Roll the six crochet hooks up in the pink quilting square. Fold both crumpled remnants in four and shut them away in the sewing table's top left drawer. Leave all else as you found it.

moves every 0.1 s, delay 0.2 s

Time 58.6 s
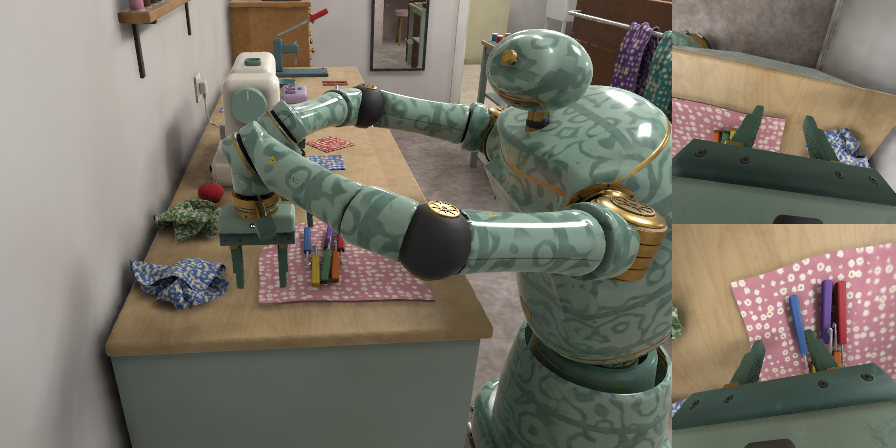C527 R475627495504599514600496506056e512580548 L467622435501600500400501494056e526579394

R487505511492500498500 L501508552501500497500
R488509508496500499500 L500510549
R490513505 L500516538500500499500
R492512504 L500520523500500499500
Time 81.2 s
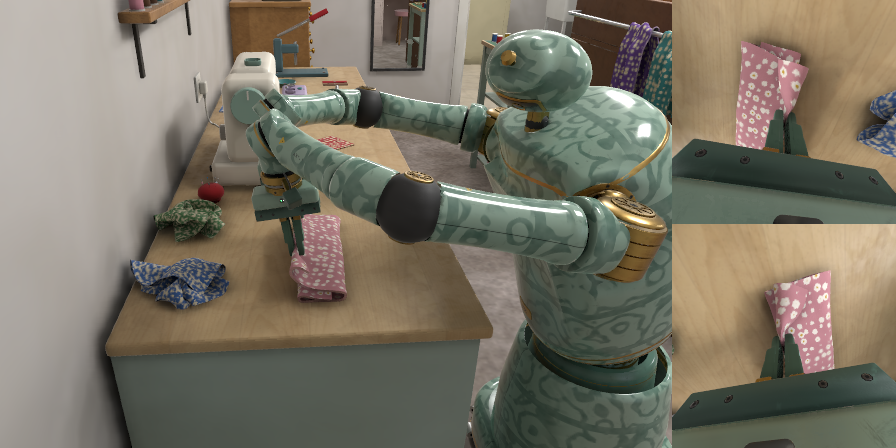C527 R477625501513599501599487506005e513583559 L478625464513599501401513494004e522577413

R493495500500500505500
L498498500500500502500
R500499500
hold
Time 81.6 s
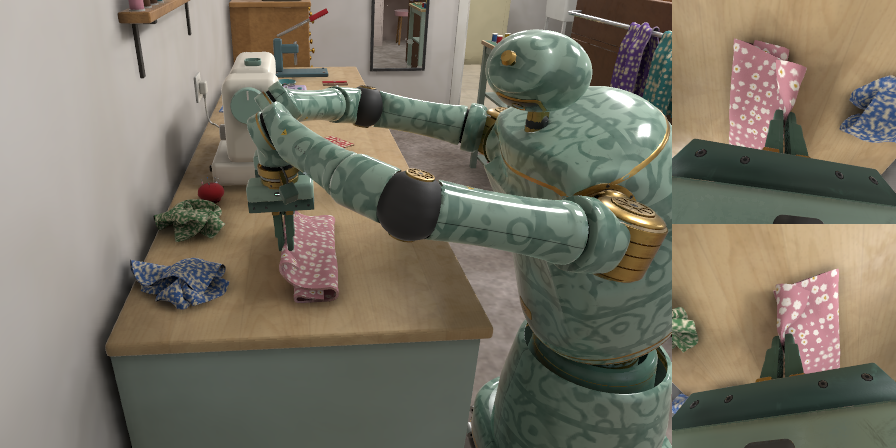C527 R473623502504600500600496506005e513583559 L474622464504600501400504494004e522577413

hold
hold
hold
L501500500
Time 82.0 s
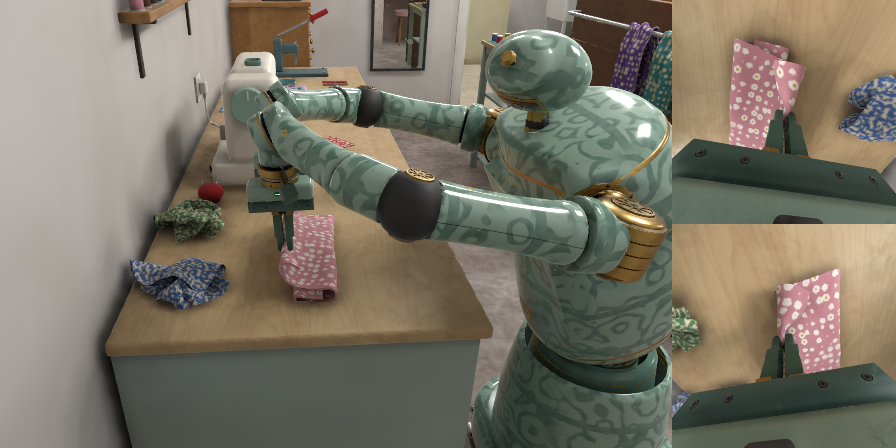C527 R472623502503600500600497506005e513583559 L474622464504600501400504494004e522577413

hold
hold
hold
R498505500500500499500 L499505500500500500500
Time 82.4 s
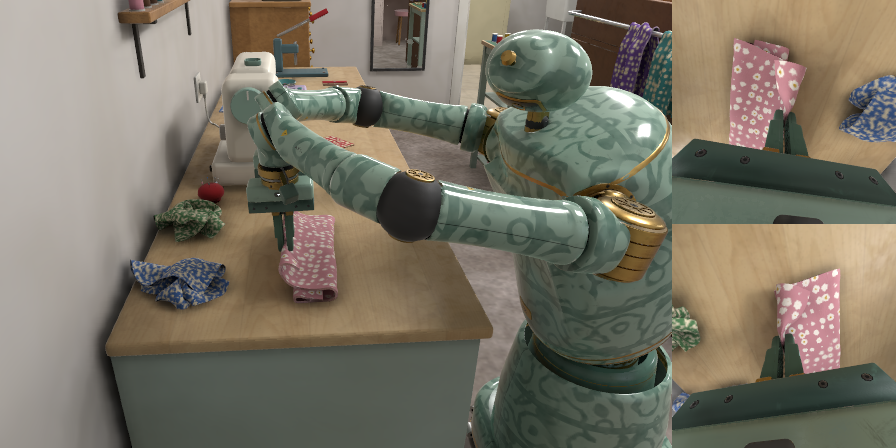C527 R472623502503600500600497506005e513583559 L474623464504600501400504494004e522577413

R496511500500500498500e498512495 L496511501500500498500
R496515500500500497500 L495514501
R497515500500500498500 L496513500500500498500
R499513500500500499500 L499513500
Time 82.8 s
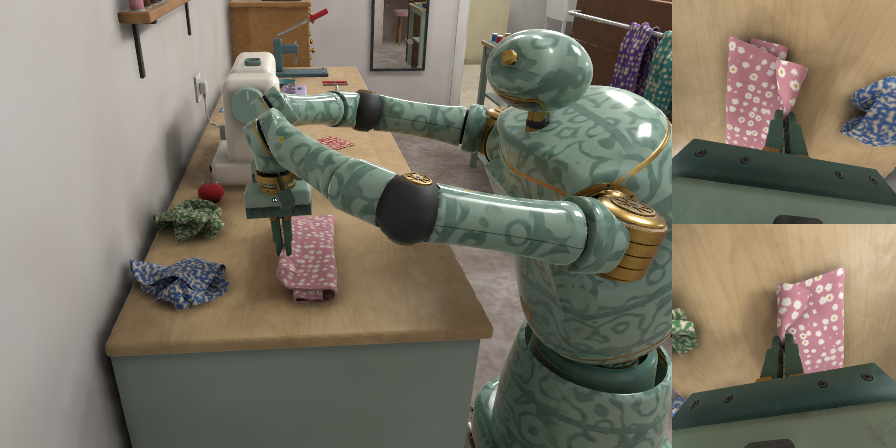C527 R471626502506600500600494506005e513585558 L472626464506600501400506494004e521578414

R500512500500500499500 L500512500500500499500
R501508500 L501507500
L501502500
L501499500500500500500
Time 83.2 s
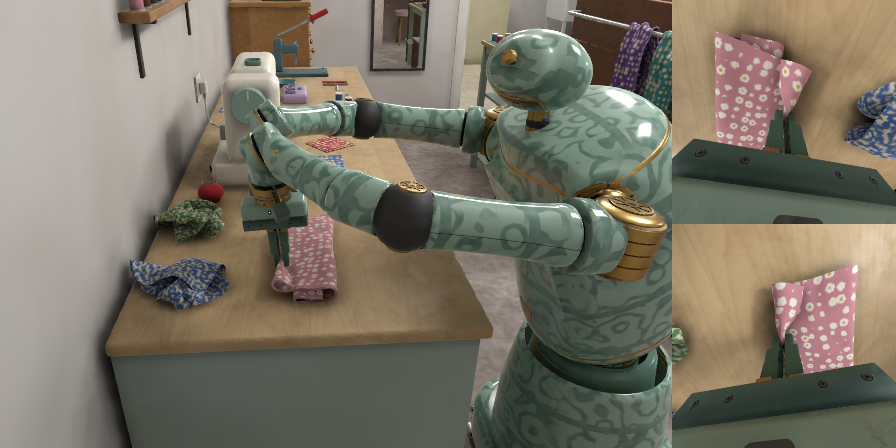C527 R471632502509600500599491506005e512589557 L472631464508600501400508494004e521582415

hold
hold
R500500500500500500519 L500500500500500500519
R499501500 L499501500
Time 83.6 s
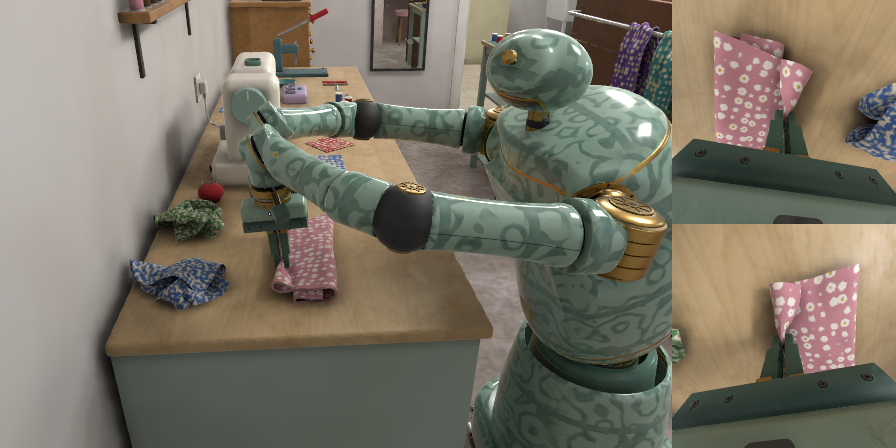C527 R471632502508600500599492506005e512590557 L472632464509600501401509494004e521582416

R498502500 L499502500
L499502500
R500500500
L500499500
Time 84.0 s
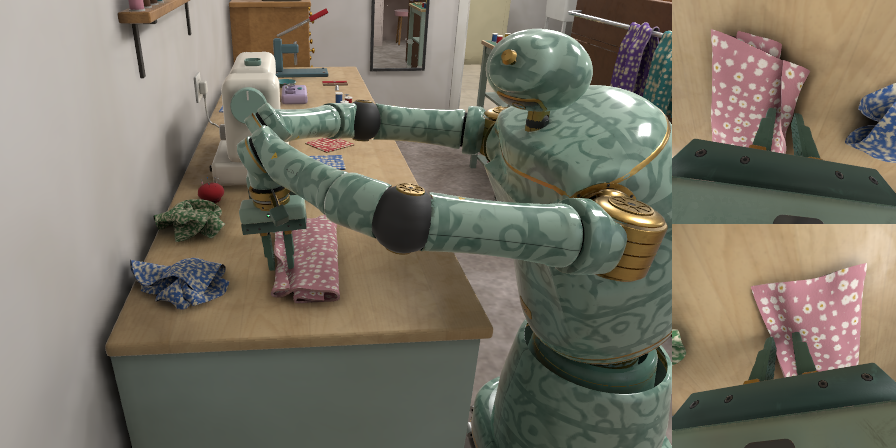C527 R470633502509600500599491506024e512590556 L471632464509600501401509494023e520583416

hold
hold
hold
hold
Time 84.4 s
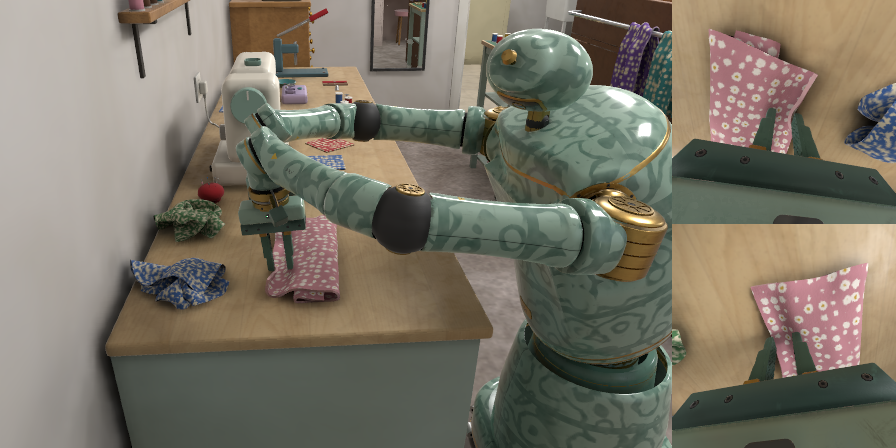C527 R470633502508600500599492506024e512590556 L471633464509600501401509494023e520583416

hold
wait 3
R495503500500500501500 L495503500500500502500
R489506500500500504500 L489506500500500504500
R485506500500500507500 L485506501500500506500
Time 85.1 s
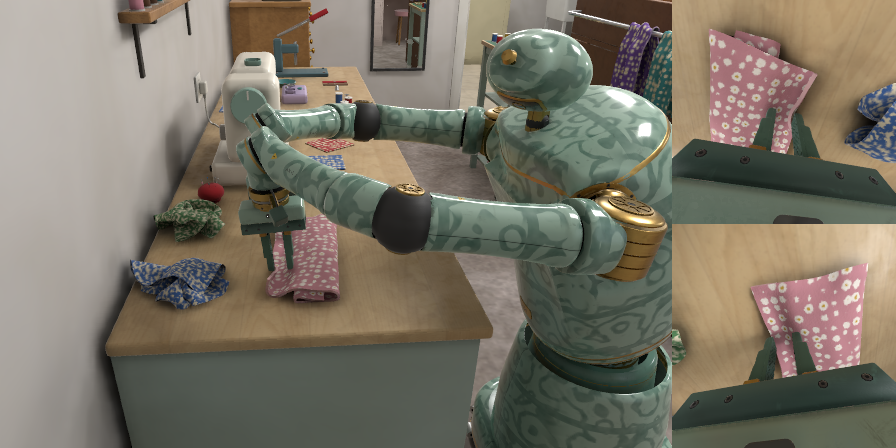C527 R470633502508600500599492506024e512590556 L471633464508600501400508494023e520583416

R483503501500500509500 L483503501499500509500
R483499500499500511500 L483499501499500511500
R484496500499500511500 L484496500500500512500
R491489500500500508500 L491488499500500508500
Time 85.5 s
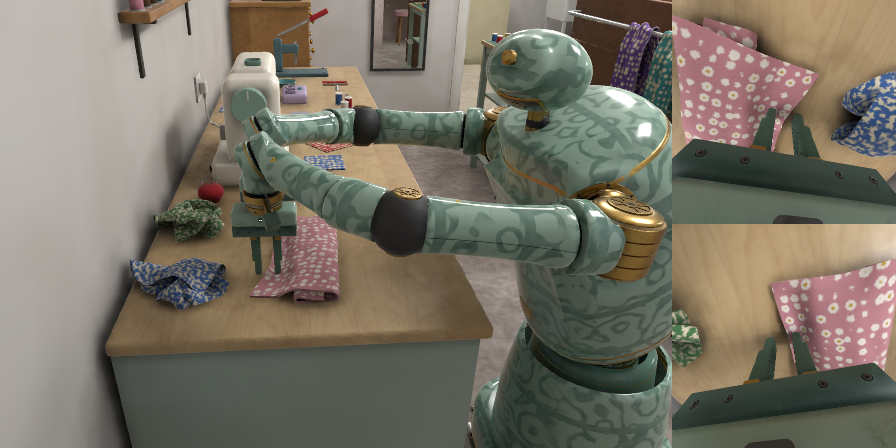C527 R463636502499600500600501506024e512593555 L464635464498600500400498494023e520585418

R500482500500500503500 L500481499500500503500
R514478500500500498500 L514478500500500498500
R526479500500500495500 L526480500500500495500
R533480499500500493500 L534481499500500493500
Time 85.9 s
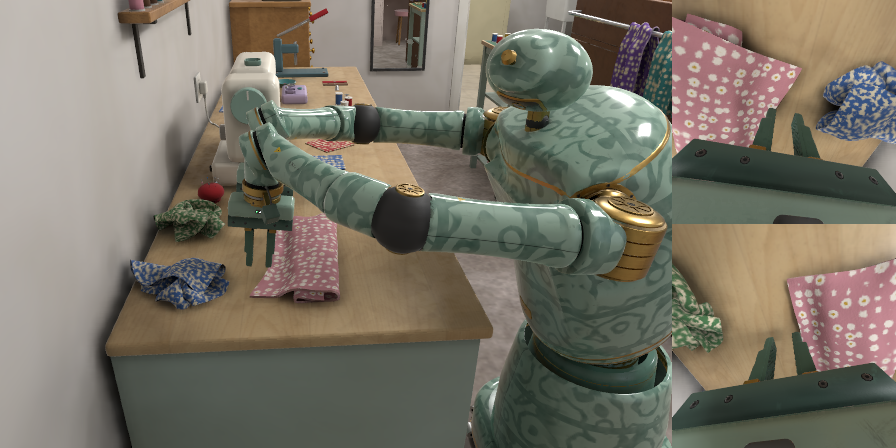C527 R460632501490599499599510506024e512592556 L461631464490599499401490494023e520583417

R535483500501500493500 L535484499500500492500
R524489501501500495500 L524490499
R511496500500500497500 L510496500
hold
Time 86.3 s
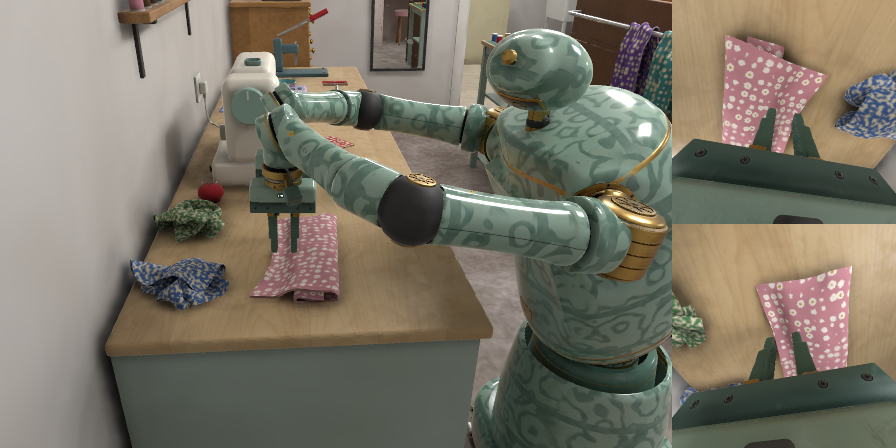C527 R473623502498600500600502506024e513585560 L474623464499600500400499494023e522577411

hold
R511502500500500500540 L512502500500500499540
R521505499500500500540 L522505499500500500540
R525509499500500500540 L526508499500500500540
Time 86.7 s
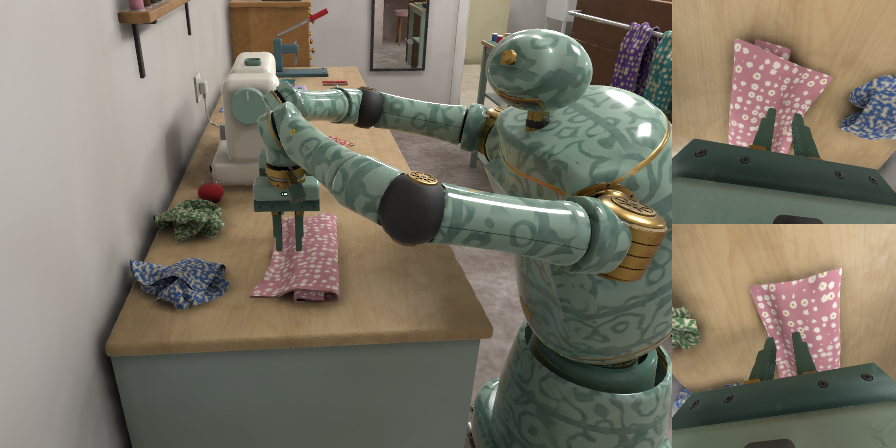C527 R474623502500600500600500506024e513584561 L475623464500600500400500494023e522577410

R523511500500500500540 L523510499500500500540
R517515500500500500537 L517515500500500499540
R510517500 L510518500500500499511
R505518499500500499500 L505518500
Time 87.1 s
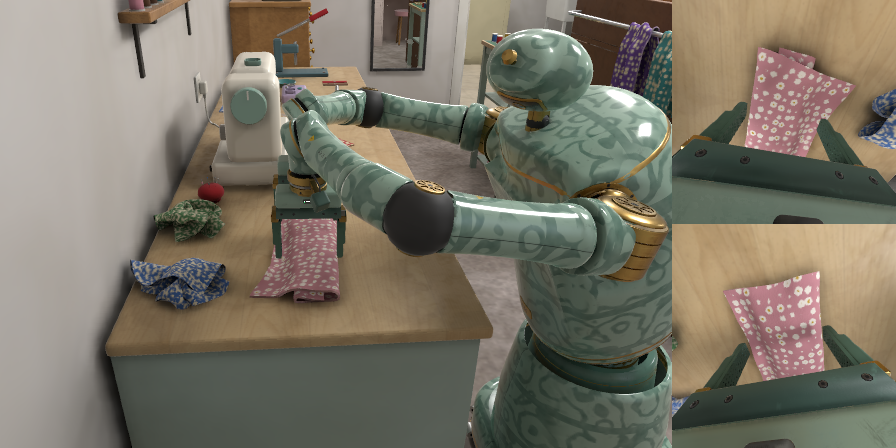C527 R483627501499600500600501506103e515585566 L484626464499600500400499494098e524577404

R502516500 L503516500
R502513500 L502513500
R501509500 L501509500
R501508500 L501508500
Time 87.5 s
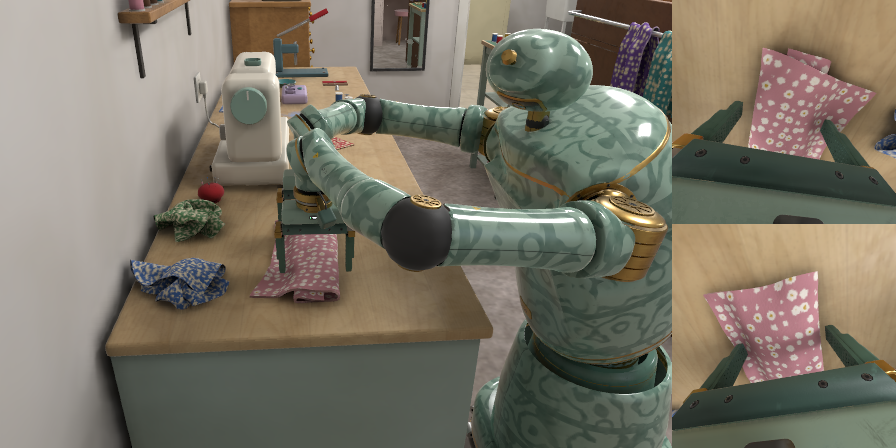C527 R485634501500600500600500506110e515590567 L487633464500600499400500494109e523581402

R500507501 L501507500
hold
R501501500
R501501500
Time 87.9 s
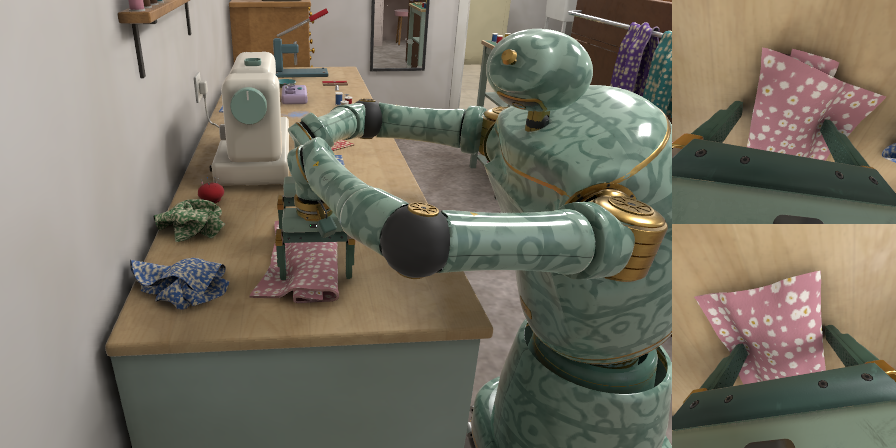C527 R485638501500600500600500506110e515593568 L487638464500600499400500494109e523584402

L500501500
R501500500500500499496 L500500500501500500496
hold
R501501500500500500496 L501500500500500500496
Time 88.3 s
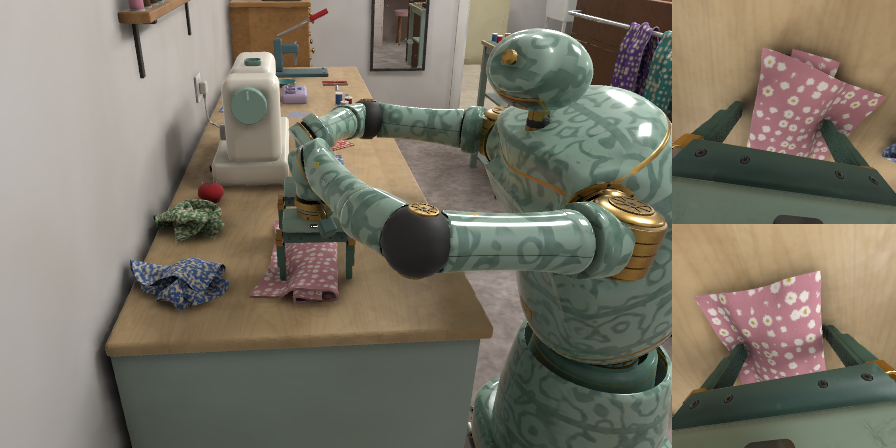C527 R485638501499600500600501506110e515593568 L487638464500600499400500494109e523584402

hold
R501500500500500499496 L501500500500500500496
hold
R501501500500500499496 L500500500500500499496
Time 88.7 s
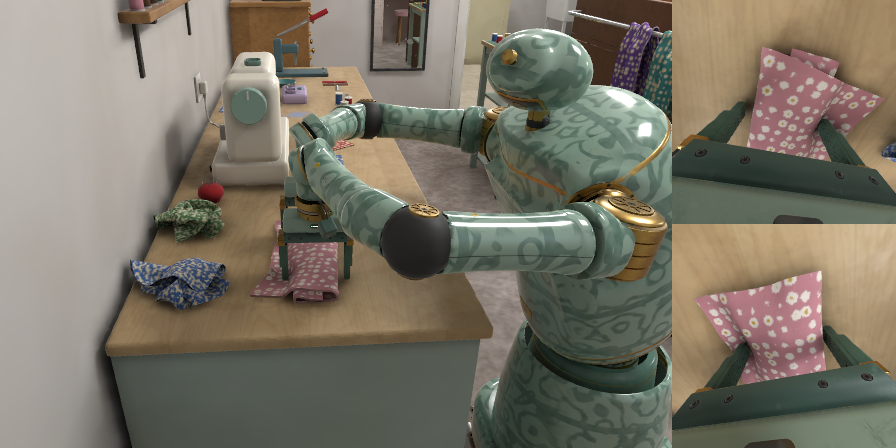C527 R485638501499600500600501506098e515593568 L487638464499600500400499494098e523584402

hold
R501501500500500500496 L501500500500500500496
L501500500500500500500
R501500500500500499496 L501500500500500500496
